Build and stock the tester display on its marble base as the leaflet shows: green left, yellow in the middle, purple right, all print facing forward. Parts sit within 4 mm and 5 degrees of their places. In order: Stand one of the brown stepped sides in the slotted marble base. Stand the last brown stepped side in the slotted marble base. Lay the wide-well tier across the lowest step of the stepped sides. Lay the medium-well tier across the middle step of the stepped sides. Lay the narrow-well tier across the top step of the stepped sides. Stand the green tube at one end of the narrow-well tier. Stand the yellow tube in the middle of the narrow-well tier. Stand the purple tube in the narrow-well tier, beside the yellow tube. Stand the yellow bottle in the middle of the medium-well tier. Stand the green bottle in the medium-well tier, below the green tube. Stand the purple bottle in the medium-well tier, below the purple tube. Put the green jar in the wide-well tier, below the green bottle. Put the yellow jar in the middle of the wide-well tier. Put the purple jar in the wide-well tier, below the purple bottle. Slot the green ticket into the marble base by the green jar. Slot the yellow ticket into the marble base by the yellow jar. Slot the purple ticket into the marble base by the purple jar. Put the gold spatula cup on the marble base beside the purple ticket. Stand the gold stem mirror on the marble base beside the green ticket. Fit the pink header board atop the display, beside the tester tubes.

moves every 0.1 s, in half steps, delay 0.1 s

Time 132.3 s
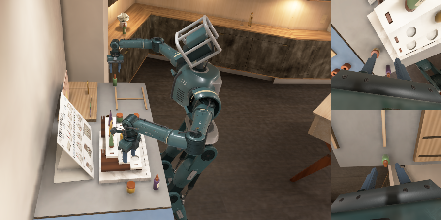C536 R435777740501600501406501465050e508711731 L482765510500600501554499584050e549704477

R500500500500514500500
R500500500500528500500
R501502502500534500500
R501502502500534500500
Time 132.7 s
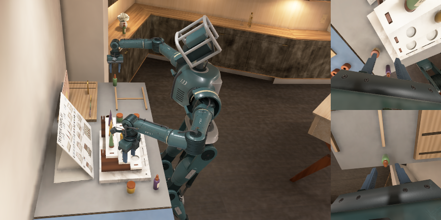C536 R435777740501600501403501475050e508711731 L482765510500600501554499584050e549704477

R500502500500532500500
R500502500500532500500
R500506500500530500500
R500512500500526500500
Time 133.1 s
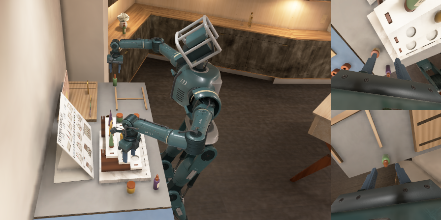C536 R436778741501600501400501499050e509712731 L482765510500600501554499584050e549704477

R500532500500514500500
R500554500
R500570500
R500574500
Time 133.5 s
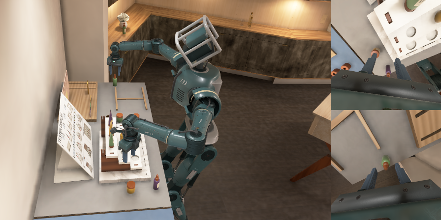C536 R436784741501600501401501511050e508714731 L482765510500600501554499584050e549704477

R500562500
R500546500e487510491
R500522500
hold
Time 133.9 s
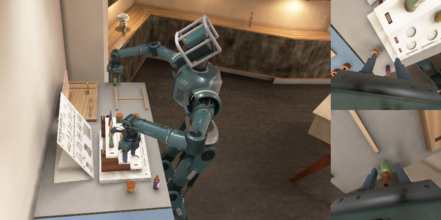C536 R436797741501600501401501511050e505718729 L482765510500600501554499584050e549704477

hold
R500500500500500500460
R500500500500500500460
R500500500500500500460
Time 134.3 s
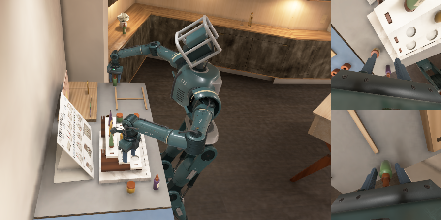C536 R436798741501600501401501511050e505718729 L482765510500600501554499584050e549704477

R500500500500500500460
hold
hold
hold
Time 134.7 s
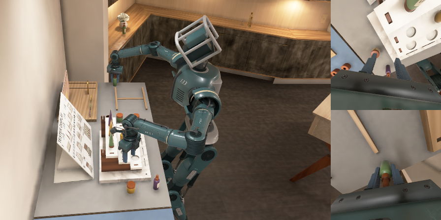C536 R436798741501600501401501511029e505718728 L482765510500600501554499584050e549704477

hold
R501490502
R499478503
R499472503
R500476500
R500486500
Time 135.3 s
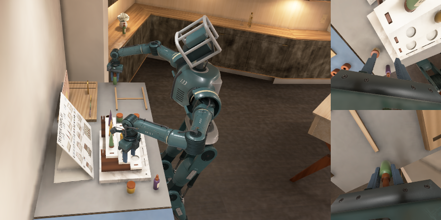C536 R436794741501600501401501511029e505717729 L482765510500600501554499584050e549704477

hold
hold
hold
R506490472500510500500
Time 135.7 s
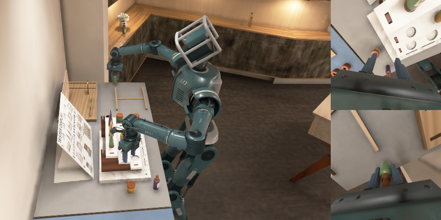C536 R436793741501600501401501511029e506716729 L482765510500600501554499584050e549704477

R514480444498522501500
R519470423498530501500
R522468410498536501500
R520464402498538501500
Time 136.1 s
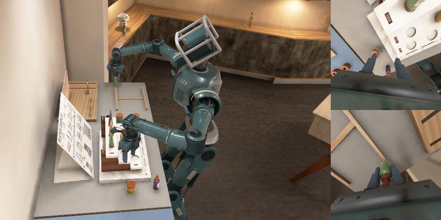C536 R438788729500600501404500527029e510714732 L482765510500600501554499584050e549704477

R524464401497538499500
R523464399496536500500e501488502
R524466401496536500500e495488498
R524466401497538499500e489490496
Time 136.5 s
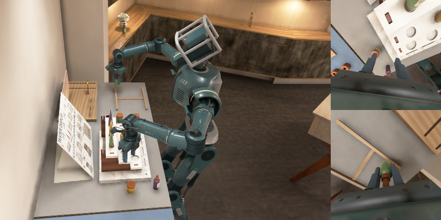C536 R443781708499600500415499552029e512712734 L482765510500600501554499584050e549703477

R523466399498538501500e484492490
R521464400498536501500e477490485
R521466404498536501500e474488484
R522468406498538501500
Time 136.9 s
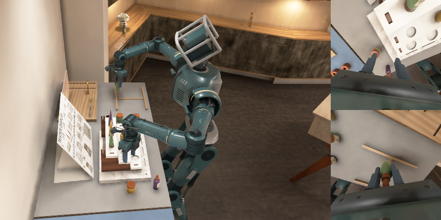C536 R448774686497600500432498573029e509710732 L482765510500600501554499584050e549703477

R522466406498538501500
R521466404496536502500
R523466403496536502500
R524466401498538501500e451476455
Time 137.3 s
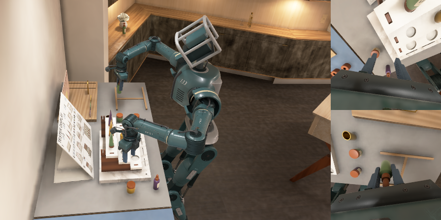C536 R452766666495600500454498589029e501708726 L482765510500600501554499584050e549704477

R524468401498538501500
R522472402498538501500
R523478403498536501500
R523482403499536503500
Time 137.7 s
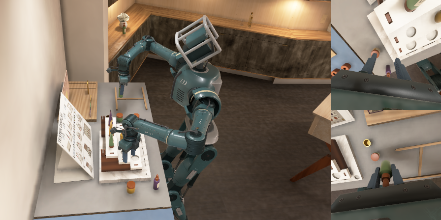C536 R457759642493600501484498599029e487702711 L482765510500600501554499584050e549704477

R522484406499536503500
R518486419498532501500e464478429
R513490437498526501500e474482439
R509494464500516500500
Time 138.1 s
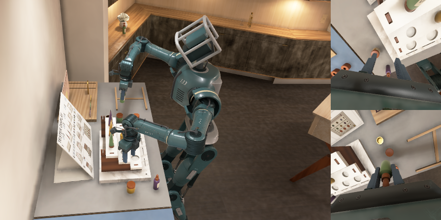C536 R461757626492600503505498600029e480699699 L482765510500600501554499584050e549704477

hold
hold
hold
R500500500 B500500501
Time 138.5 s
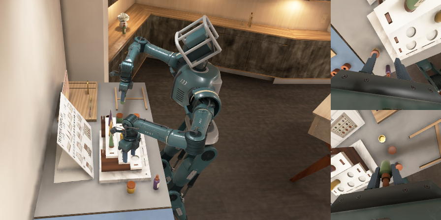C536 R461756623492600503510498599029e479698695 L482765510500600501554499584050e549704477

B501500510
B501500527
B502500545
B503500557
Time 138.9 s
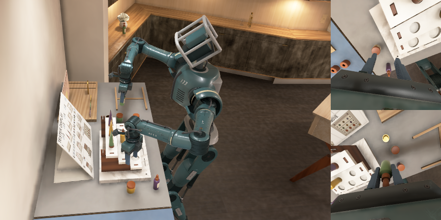C536 R460756617492600503505498600029e476698692 L487765506500600501549499587050e554704477

B503500561
B503499557
B502499547
B501500531
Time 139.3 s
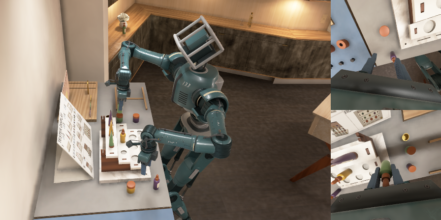C536 R460756598492600502487497599029e462698674 L505765492500600501534499594050e576704475

hold
hold
hold
hold
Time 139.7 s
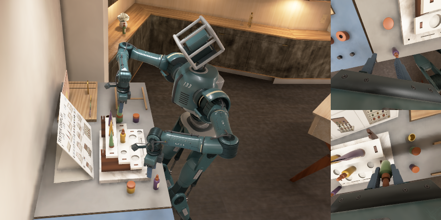C536 R460756594491600501484497599029e458698668 L509765490500600501530499595050e583704476

hold
R501496497
R504480485
R506466468
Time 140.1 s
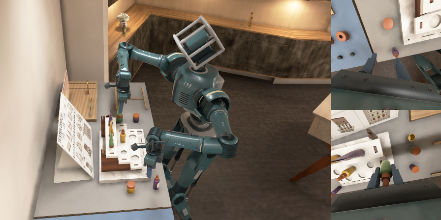C536 R460756594492600501484497599029e458698668 L509765490500600501530499595050e583704476

R514468439
R519478414
R522486402
R522488402
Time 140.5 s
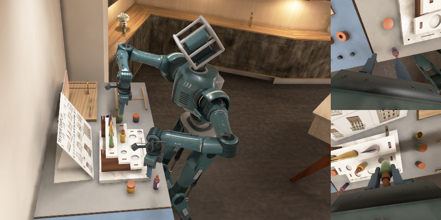C536 R463750579491600502484497599029e458695655 L509765490500600501530499595050e583704476

R520488402e519490405
R519490401e526490406
R519496401498498501500e532496408
R521506404
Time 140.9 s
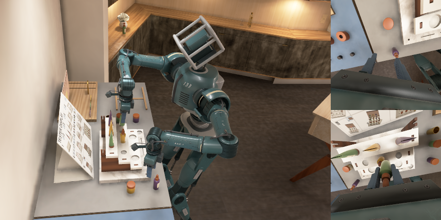C536 R468747555491600501484497599029e464694629 L509765490500600501530499595050e583703476

R518532412
R516558425
R511576438
R510580448
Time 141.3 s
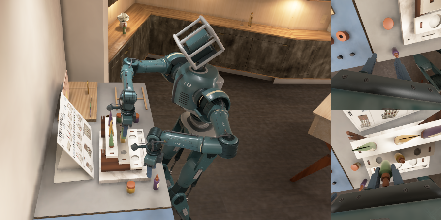C536 R471756540491600501483497599029e470698616 L509765490500600501530499595050e583703476

R506570468
R504556485
R500532496
Re501498502
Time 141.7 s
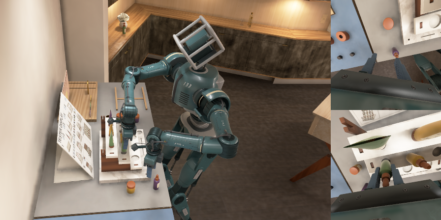C536 R473769534491600501483497599029e474707608 L509765490500600501530499595050e583703476

R498500501
hold
hold
R498500501500494500500
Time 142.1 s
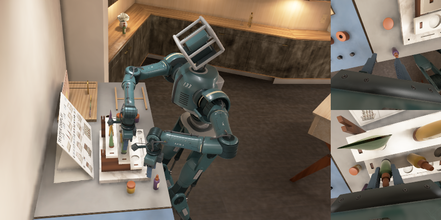C536 R472770534491600501483498599029e474707608 L509765490500600501530499595050e583704476

R498502501500490500500
R498508501500492500500
R500514500
R503514501
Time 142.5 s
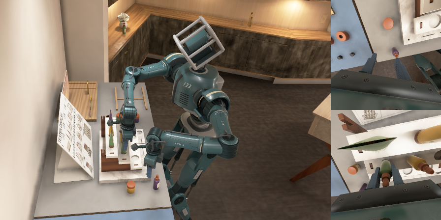C536 R472771534491600500478498598029e474707609 L509765490500600501530499595050e583704476

R504508500
R504504500501500497500
R502502499501500493500
R500504500501500488500
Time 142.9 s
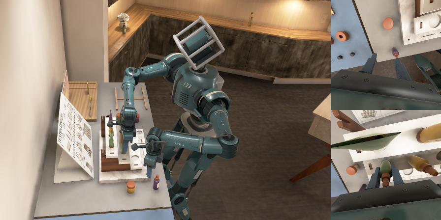C536 R472772534492600501478498598029e474708608 L509765490500600501530499595050e583704476

R497502499503500487500
R497502499
hold
hold
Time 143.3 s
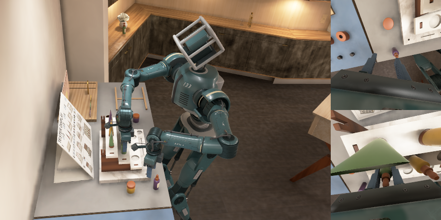C536 R472773534498600502478498597029e475710608 L509765490500600501530499595050e583704476

hold
hold
R498498501
hold
R498498501
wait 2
R500506500500498500500
R498510501500496500500
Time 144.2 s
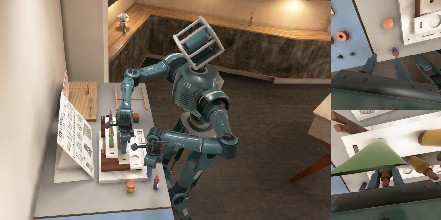C536 R472773534498600502478498597029e474710608 L509765490500600501530499595050e583704476

R498510501500496500500
R498504501500498500515
R500502500500500500513
hold
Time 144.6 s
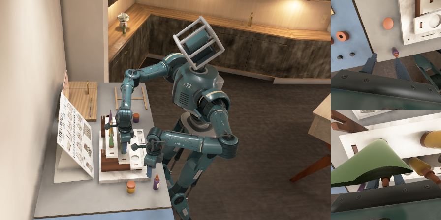C536 R472774535498600502476498597037e474711608 L509765490500600501530499595050e583704476

hold
hold
hold
hold
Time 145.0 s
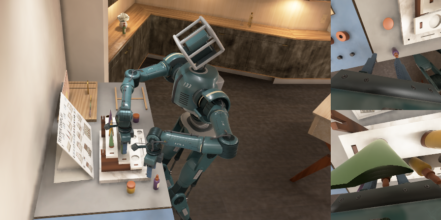C536 R472775534498600502476498597043e474711608 L509765490500600501530499595050e583704476

hold
hold
R500470500 L513514516
R498442501 L526528534
R498436501 L537540546
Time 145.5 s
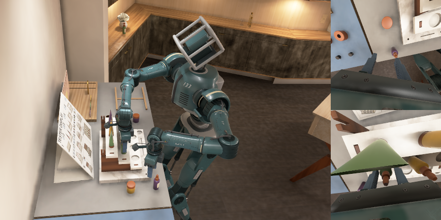C536 R471770534498600502476498597042e474710608 L511767492500600501530499595050e584704476

R501446502e502466499 L538548548
R501450506 L527550536
R503452519500496500520 L513544518
R508464552500484500500 L505526506
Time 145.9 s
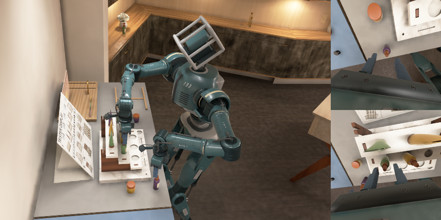C536 R472758535498600501476498597044e474703609 L517777501500600501530499595050e587707476

R509478585500472500500 L501508502
R498490602499466498500
R482500606502464499500e454494604
R467506604502466499500e463498599
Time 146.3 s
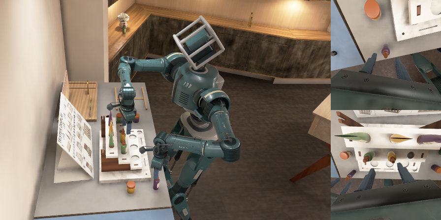C536 R472754553498600501457499590062e465700624 L518779501500600501530499595050e587708476

R457506598502466499500e471502598
R447506594502466499500
R439508591502468499500
R436508586502468499500
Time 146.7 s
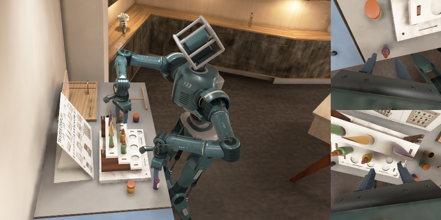C536 R463755574499600501435498576062e458700646 L518779501500600501530499595050e587708476

R434506583502468499500
R431508580500468500500e502504575
R429512581500468500500
R431518582500470500500
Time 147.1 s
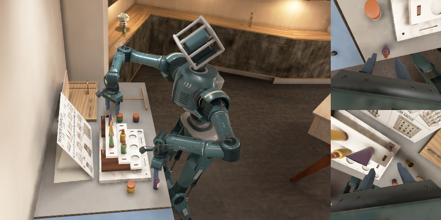C536 R448757592500600501419499559062e457702664 L518779501500600501530499595050e587708476

R433524581502470499500
R438528581503468501500
R441528579501468502500
R452524569500474500500e513506543
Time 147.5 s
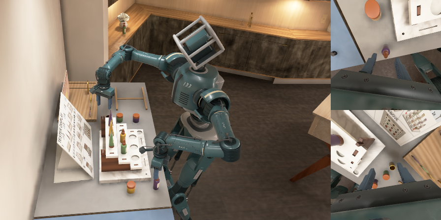C536 R435762609500600502408499539062e459706678 L518779501500600501530499595050e587708476

R464518554500480500500
R481510530
R494504510501496502500
hold
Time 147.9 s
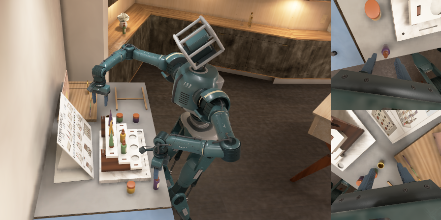C536 R428766619500600501404500527062e462708685 L518779501500600501530499595050e587708476

hold
hold
L500524500500502500500
L500550500
